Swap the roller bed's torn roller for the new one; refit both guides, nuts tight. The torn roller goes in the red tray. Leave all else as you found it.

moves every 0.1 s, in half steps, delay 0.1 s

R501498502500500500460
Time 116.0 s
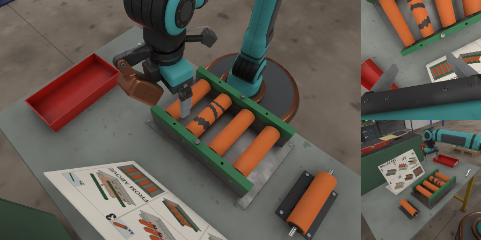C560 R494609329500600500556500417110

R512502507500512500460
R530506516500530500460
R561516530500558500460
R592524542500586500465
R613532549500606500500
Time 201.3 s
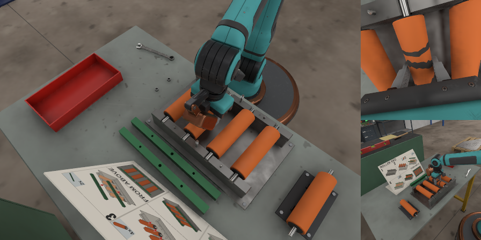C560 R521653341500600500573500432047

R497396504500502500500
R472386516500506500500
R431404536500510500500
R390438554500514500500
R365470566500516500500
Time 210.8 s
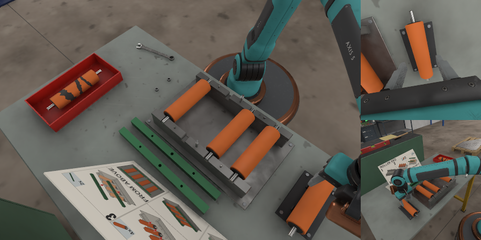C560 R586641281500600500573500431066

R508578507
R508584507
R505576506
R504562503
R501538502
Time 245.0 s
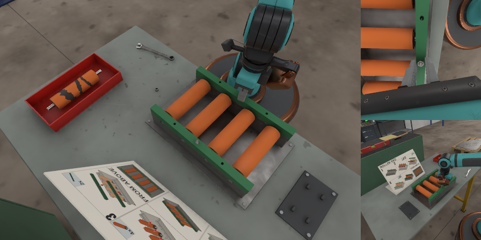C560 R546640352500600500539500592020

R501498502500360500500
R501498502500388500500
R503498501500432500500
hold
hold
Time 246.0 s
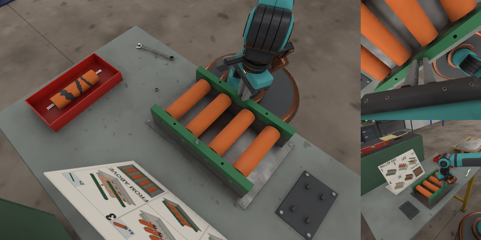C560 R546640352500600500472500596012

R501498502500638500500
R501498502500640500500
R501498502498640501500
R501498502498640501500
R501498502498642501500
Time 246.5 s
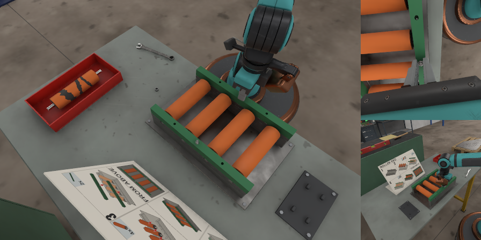C560 R546640352500600500566500575012

R502498504500642500500
R502498504500642500500
R502498504500640500500
R502498504500640500500
R502498504500640500500
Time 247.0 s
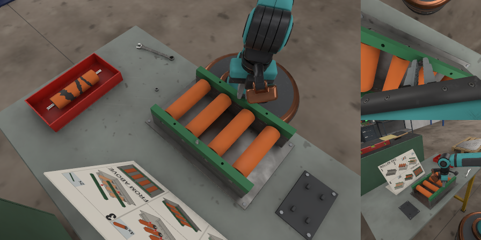C560 R546640352500600500598500481012

R502498504500640500500
R502498504501640502500
R502498504501642502500
R502498504500642500500
R502498504500642500500
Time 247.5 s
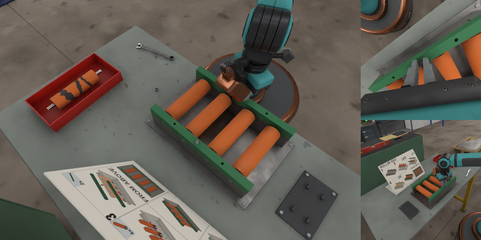C560 R546640352500600500534500406012

R502498504500640500500
R504498503500640500500
R503498501500640500500
R503498501502640499500
R503498501500640500500
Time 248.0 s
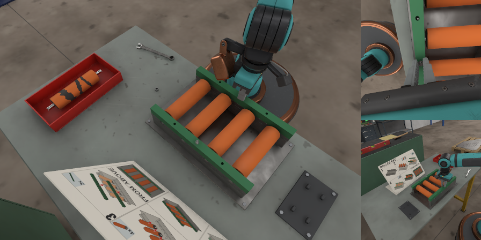C560 R546640352500600500436499423012

R503498501500642500500
R503498501499638498500
R501498502499604498500
R501498502499558498500
hold
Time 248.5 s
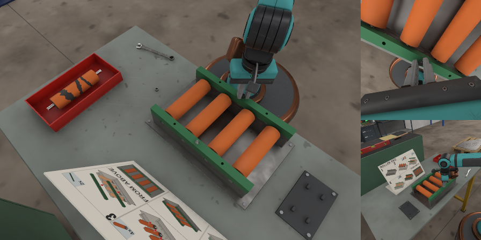C560 R546640352500600500400500506012

hold
hold
R501498502500454500510
R501498502500408500508
R501498502500370500500
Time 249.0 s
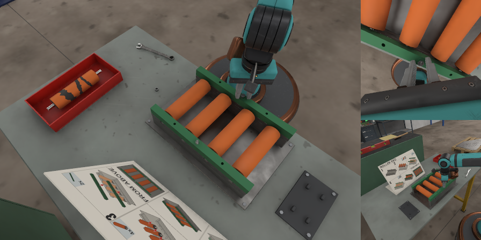C560 R546640352500600500400500498021

R503496501500362500500
R503496501500360500500
R503498501500360500500
R501498502500358500500
R501498502500358500500
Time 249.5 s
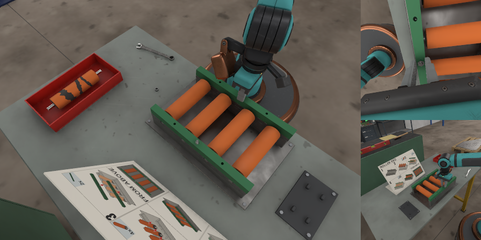C560 R546640352500600500448500414020

R501498502498358501500
R501498502498360501500
R501498502498360501500
R501498502500360500500
R501498502500358500500
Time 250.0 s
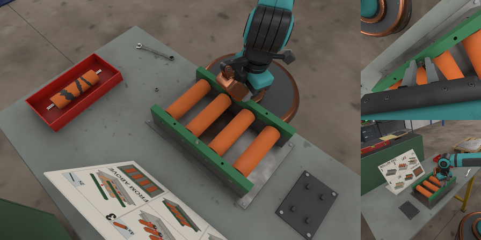C560 R546640352500600500548500412020

R501498502500358500500
R501498502500360500500
R501498502500360500500
R501498502500360500500
R501498502500358500500
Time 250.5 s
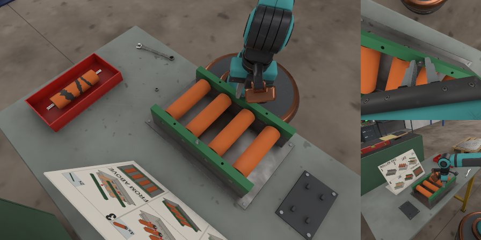C560 R546640352500600500600500497020

R501498502500358500500
R501498502500360500500
R501498502500360500500
R501498502500360500500
R501498502502358499500
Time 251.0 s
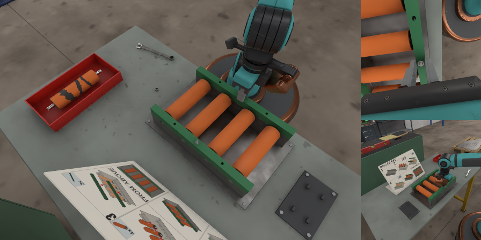C560 R546640352500600499553501585020

R501498502502358499500
R501498502500362500500
R501498502500398500500
R501498502500442500500
hold
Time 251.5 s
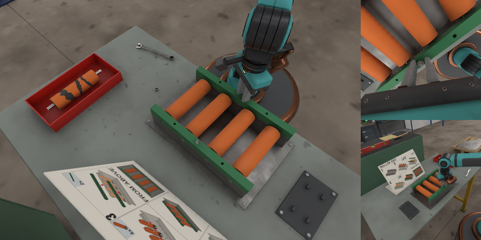C560 R546640352500600500463500593020

hold
hold
R502498504500546500480
R501498502500592500500
R501498502500630500500
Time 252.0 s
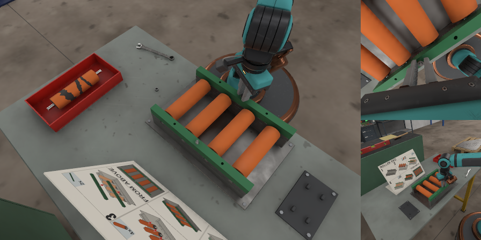C560 R546640352500600500470500595013

R501498502500640500500
R501498502500642500500
R501498502500642500500
R501498502500642500500
R501498502500640500500
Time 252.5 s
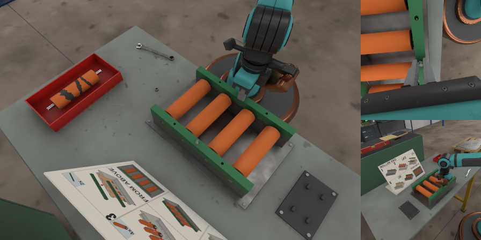C560 R546640352500600500566500575012

R501498502500640500500
R501498502500640500500
R501498502500642500500
R501498502501642502500
R501498502501640502500
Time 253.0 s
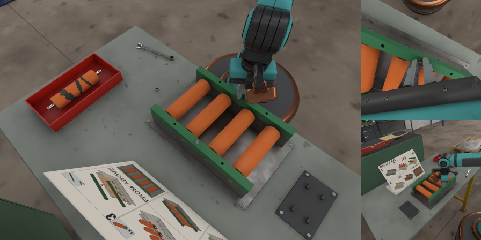C560 R546640352501600500598499481012

R501498502501640502500
R501498502500640500500
R501498502501642502500
R501498502501642502500
R501498502501640502500
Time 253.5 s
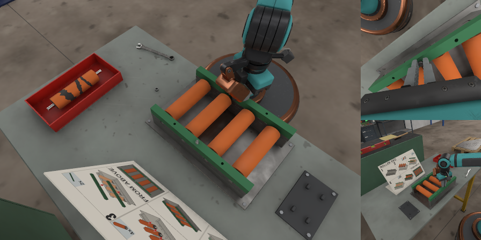C560 R546640352500600500534500406012

R501498502500640500500
R501498502500640500500
R501498502500642500500
R501498502500642500500
R501498502500640500500
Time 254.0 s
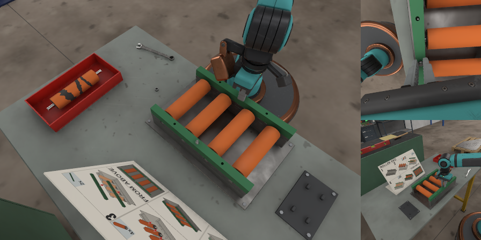C560 R546640352500600500436500423012

R501498502500640500500
R501498502500638500500
R501498502500604500500
R501498502500558500500
R501498502500520500500
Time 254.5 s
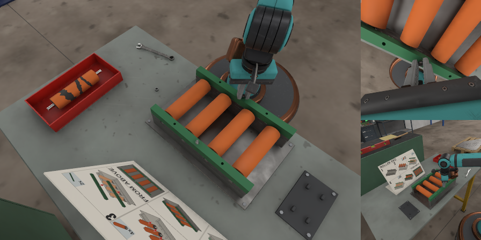C560 R546640352500600500400500506012

hold
hold
R501498502500454500510
R501498502500408500508
R501498502500370500500
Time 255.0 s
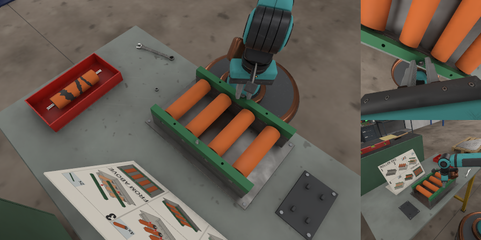C560 R546640352500600500400500499022

R502498504500360500500
R502496504500360500500
R501496502500360500500
R501498502500360500500
R501498502498358501500
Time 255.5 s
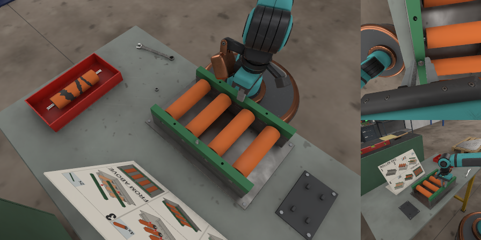C560 R546640352500600500449500414020

R501498502498358501500
R501498502498358501500
R501498502500360500500
R503498501500360500500
R503498501500360500500
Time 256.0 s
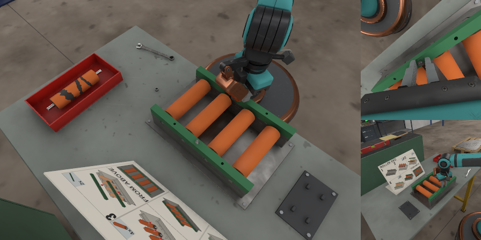C560 R546640352500600500548500412020

R501498502500358500500
R501498502500358500500
R501498502500360500500
R501498502500360500500
R501498502500360500500
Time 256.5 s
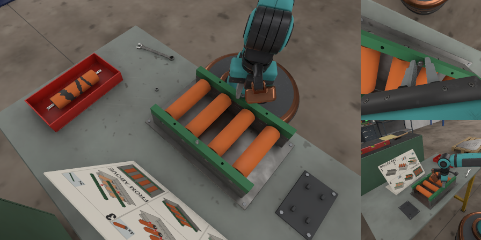C560 R546640352500600500600500497020

R501498502500358500500
R501498502499360498500
R501498502500360500500
R501498502500360500500
R501498502500358500500
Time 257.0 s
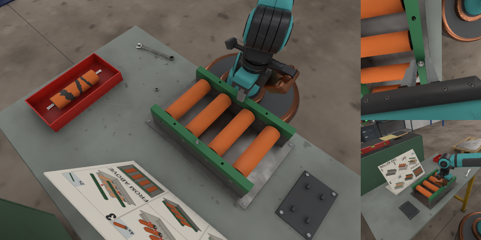C560 R546640352500600500554500584020

R501498502500358500500
R501498502500362500500
R501498502500396500500
hold
R501498502501480502500
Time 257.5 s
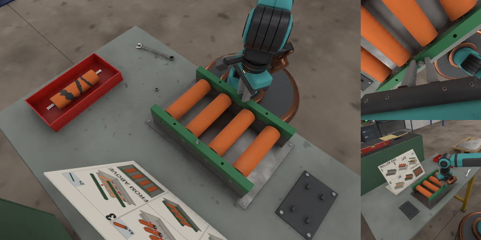C560 R546640352500600499463501593020

hold
hold
R501498502500546500480
R501498502500592500500
R501498502499630498500
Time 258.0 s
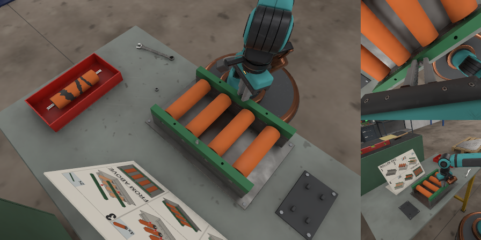C560 R546640352500600500470500595012

R501498502499640498500
R501498502500642500500
R501498502500642500500
R501498502500640500500
R501498502500640500500
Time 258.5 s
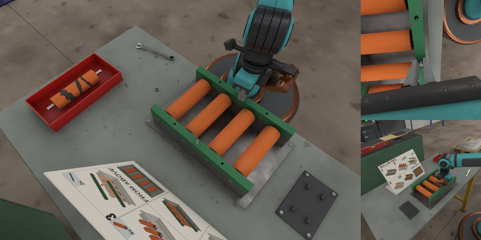C560 R546640352500600500566500575012

R501498502498640501500
R501498502498642501500
R501498502498642501500
R501498502498642501500
R502498504500640500500
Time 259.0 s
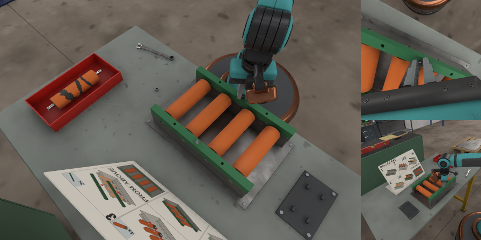C560 R546641352500600500598500481012

R502498504500640500500
R502498504500640500500
R502498504500640500500
R501498502500642500500
R501498502500642500500
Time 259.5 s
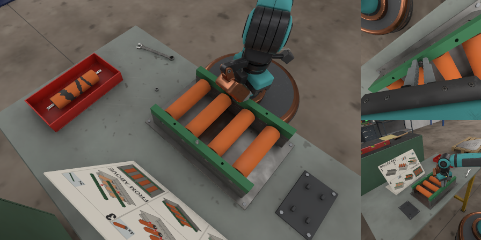C560 R546641352500600500534500406012

R501498502500642500500
R501498502500640500500
R501498502500640500500
R501498502500640500500
R501498502502640499500
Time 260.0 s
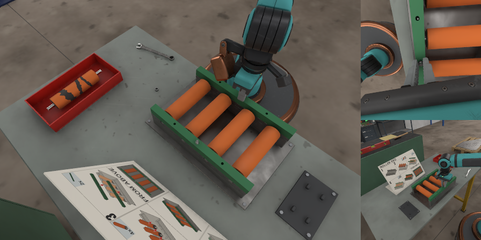C560 R546641352500600499436499423012

R501498502500640500500
R501498502500638500500
R501498502500604500500
R501498502500560500500
hold
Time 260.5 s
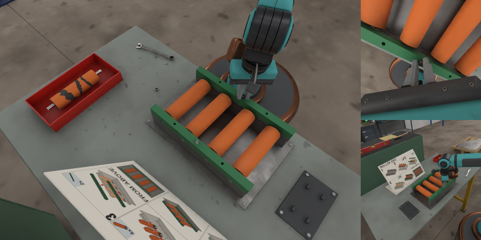C560 R546641352499600500400499506012

hold
hold
R501498502500452500510
R501498502500406500508
R501498502500370500500
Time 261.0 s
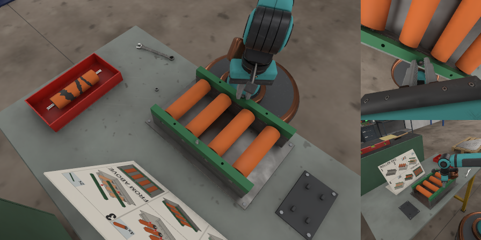C560 R546641352500600500400500498022

R501498502500360500500
R501498502500358500500
R501498502500358500500
R503498501500358500500
R503496501500358500500
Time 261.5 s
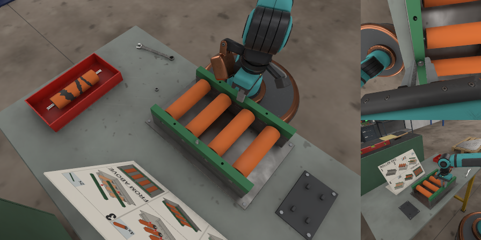C560 R546641352500600500449500414020

R501496502500358500500
R501498502498358501500
R502498504498358501500
R502498504498358501500
R501498502500358500500
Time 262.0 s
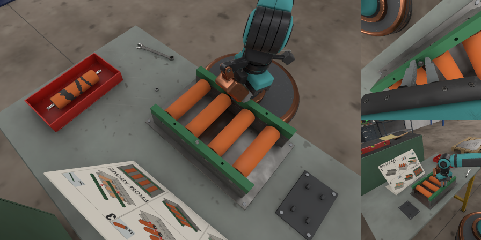C560 R546641352500600500550500413020

R501498502500358500500
R501498502500358500500
R501498502500358500500
R501498502500358500500
R501498502500358500500
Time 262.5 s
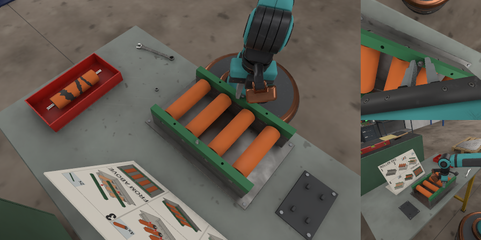C560 R546641352500600500600500500020

R501498502500358500500
R501498502500366500500
R501498502500404500500
hold
hold
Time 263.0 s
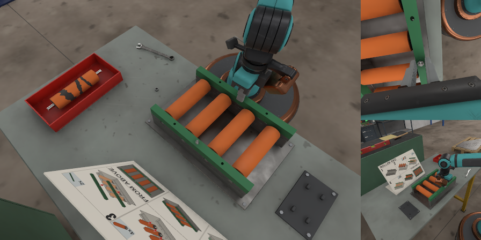C560 R546641352500600499561501579020

hold
hold
R501498502500546500480
R501498502500590500500
R501498502500626500500
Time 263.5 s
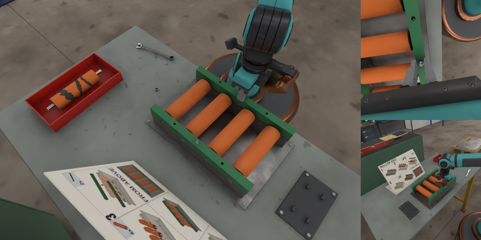C560 R546641352500600500568500573013

R501498502500636500500
R501498502500638500500
R501498502500640500500
R501498502500640500500
R501498502500638500500
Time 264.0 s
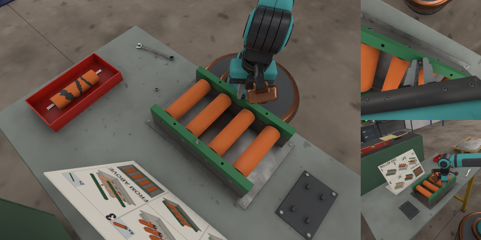C560 R546641352500600500598500482012

R501498502500638500500
R501498502500638500500
R501498502500638500500
R501498502500638500500
R501498502498638501500
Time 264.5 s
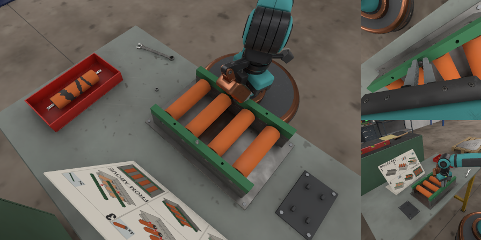C560 R546641352500600500537500407012

R501498502500638500500
R501498502500638500500
R501498502500638500500
R501498502500638500500
R501498502500640500500
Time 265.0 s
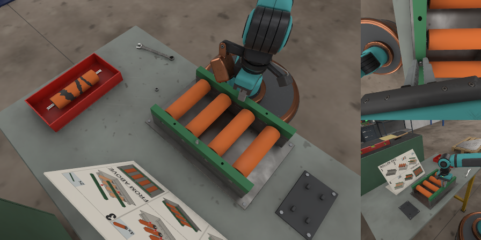C560 R546641352500600500440500420012

R501498502500640500500
R501498502500632500500
R501498502500592500500
R502498504500550500500
hold
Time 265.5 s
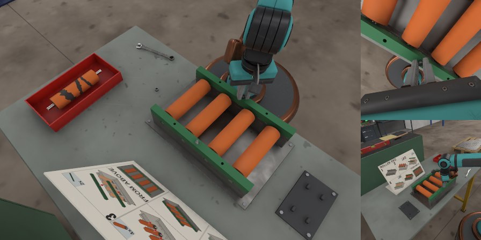C560 R546641352500600500400500496012

hold
hold
R501498502500500500500
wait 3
R501498502500500500512
hold
hold
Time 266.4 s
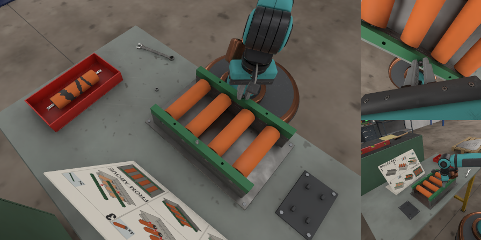C560 R546641352500600500400500499014

hold
R501496502
R490474507500488500500
R475448512500470500500
R443442524500444500500
R411458537500422500500
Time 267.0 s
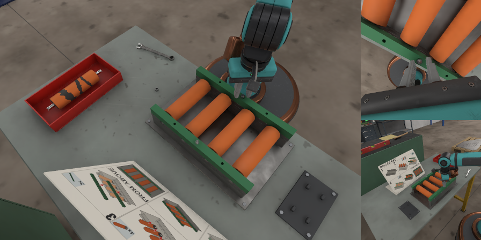C560 R544638353500600500400500493024

R386480545501406502500
R375492550501400502500
R371496550501396502500
R369498551501396502500
R368498553501394502500
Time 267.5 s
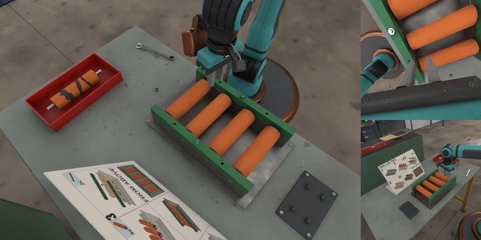C560 R522632361501600500425500434024

R366500554499394503500
R366500554499392503500
R367512552499392503500
R371528550501390502500
R391562542502388504500
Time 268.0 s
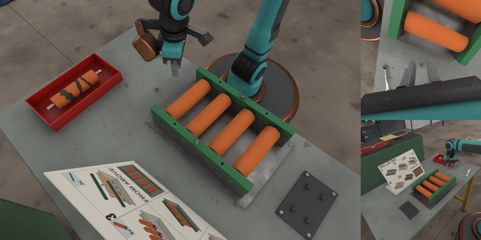C560 R494633371501600499493499400024

R422598531501388502500
R456612519499400503500
R480602510499418503500
R494568505499446503500
R501536502
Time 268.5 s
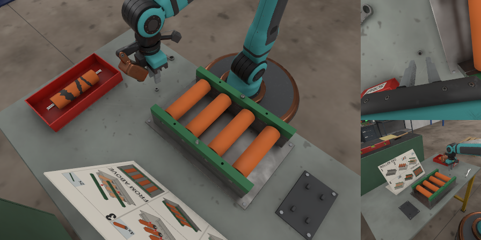C560 R478651377501600500564499423024

hold
hold
R501498502500500500500
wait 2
R503512501
R504532503
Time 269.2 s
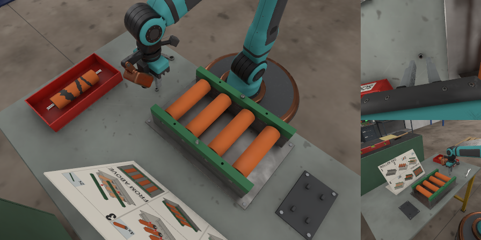C560 R477655377500600500573500431024

R504546503
R501546502
R501532502
hold
hold
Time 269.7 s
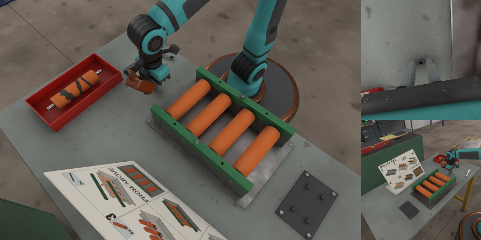C560 R478664377500600500573500431024

hold
R503498501500500500476
hold
hold
hold
